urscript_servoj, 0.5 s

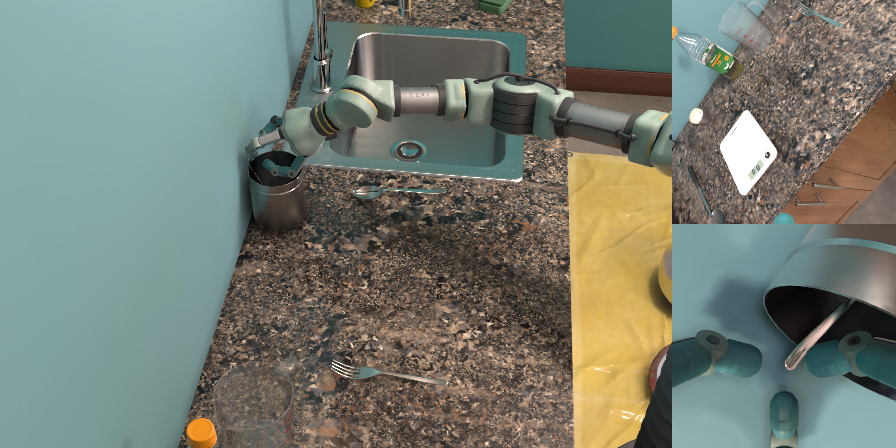R joints 49 75 -35 48 -132 47 82, 514 -866 1051, 61 -55 -57, 57 80 -16, 29, tips 0 -23 133, 19 11 133, -19 11 133. L joints 74 43 -29 143 -124 98 -99, 394 71 1252, 46 -74 -50, -89 -40 -23, 142, tips 0 82 147, 71 -41 147, -71 -41 147. Torso joints 397. Camera 1139 314 2196, -39 -58 -71, -81 59 -3
servoj([0.8608, 1.3004, -0.6155, 0.8417, -2.3120, 0.8136, 1.4393]) # right
rq_move(203) # right
set_thumb([0.000, -0.023, 0.133]) # right
set_index([0.019, 0.011, 0.133]) # right
set_middle([-0.019, 0.011, 0.133]) # right
servoj([1.2986, 0.7422, -0.5047, 2.4901, -2.1638, 1.7084, -1.7225]) # left
rq_move(0) # left
set_thumb([0.000, 0.082, 0.147]) # left
set_index([0.071, -0.041, 0.147]) # left
set_middle([-0.071, -0.041, 0.147]) # left
set_torso([0.397])

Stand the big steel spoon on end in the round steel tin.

servoj([0.9025, 1.3264, -0.6238, 0.8794, -2.3361, 0.8752, 1.4302]) # right
rq_move(204) # right
set_thumb([0.000, -0.022, 0.133]) # right
set_index([0.020, 0.012, 0.133]) # right
